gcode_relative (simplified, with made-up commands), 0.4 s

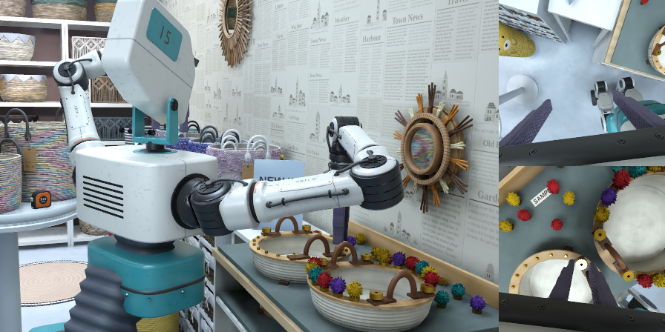R 400 -287 925, 0 1 -100, -93 -38 0, 31. L 327 296 1156, 0 0 -100, 0 -100 0, 128. Base. Camera -646 -1027 1274, 70 70 -14, 71 -70 2

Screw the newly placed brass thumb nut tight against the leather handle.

T1 G91 G1 X0.0 Y0.0 Z-14.6 A-0.2 B-0.5 C48.0 S30.1
